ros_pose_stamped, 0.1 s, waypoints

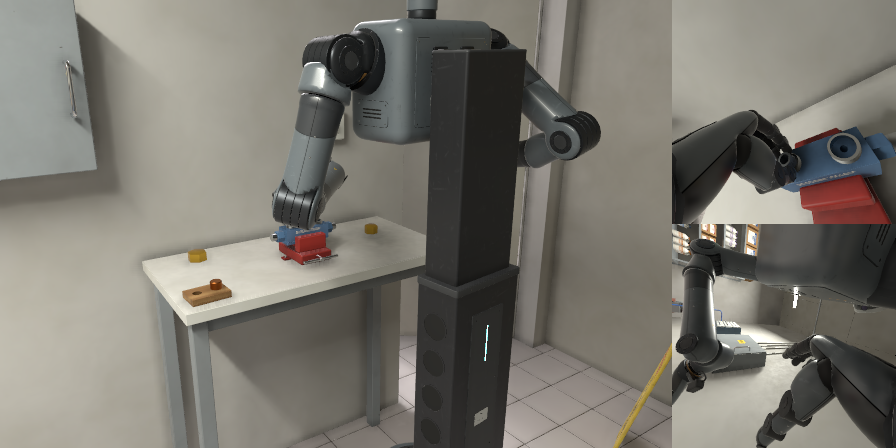R 276 -130 1229, 83 54 -12, -34 66 67, 96, tips 17 -13 122, 29 106 123, 6 107 125, -18 107 121. L 457 86 967, 6 -1 -100, -98 -18 -5, 15, tips 16 -31 124, 25 -64 125, 6 -60 124, -14 -43 56. Base. Camera -834 924 1420, 76 -59 -29, -62 -79 -1
right_pose: {position: {x: 0.2763, y: -0.1295, z: 1.2292}, orientation: {x: 0.059, y: 0.747, z: 0.405, w: 0.524}}
right_gripper: {position: 0.0960}
right_thumb: {thumb_x: 0.0169, thumb_y: -0.0127, thumb_z: 0.1219}
right_index: {index_x: 0.0291, index_y: 0.1060, index_z: 0.1235}
right_middle: {middle_x: 0.0056, middle_y: 0.1070, middle_z: 0.1246}
right_ring: {ring_x: -0.0180, ring_y: 0.1068, ring_z: 0.1211}
left_pose: {position: {x: 0.4574, y: 0.0858, z: 0.9671}, orientation: {x: -0.767, y: 0.641, z: -0.026, w: 0.013}}
left_gripper: {position: 0.0153}
left_thumb: {thumb_x: 0.0164, thumb_y: -0.0305, thumb_z: 0.1236}
left_index: {index_x: 0.0251, index_y: -0.0643, index_z: 0.1247}
left_middle: {middle_x: 0.0056, middle_y: -0.0604, middle_z: 0.1239}
left_ring: {ring_x: -0.0136, ring_y: -0.0432, ring_z: 0.0560}
base: {forward: 0.0000, left: 0.0000, turn_left: 0.000}

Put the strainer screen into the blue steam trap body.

right_pose: {position: {x: 0.2765, y: -0.1301, z: 1.2293}, orientation: {x: 0.059, y: 0.746, z: 0.405, w: 0.525}}
right_thumb: {thumb_x: 0.0168, thumb_y: -0.0127, thumb_z: 0.1219}
left_pose: {position: {x: 0.4439, y: 0.1227, z: 0.9857}, orientation: {x: -0.769, y: 0.639, z: -0.025, w: 0.008}}
left_gripper: {position: 0.0391}
left_thumb: {thumb_x: 0.0163, thumb_y: -0.0178, thumb_z: 0.1236}
left_index: {index_x: 0.0262, index_y: -0.0772, index_z: 0.1247}
left_middle: {middle_x: 0.0056, middle_y: -0.0761, middle_z: 0.1248}
left_ring: {ring_x: -0.0136, ring_y: -0.0402, ring_z: 0.0620}
base: {forward: -0.0003, left: 0.0000, turn_left: 0.001}
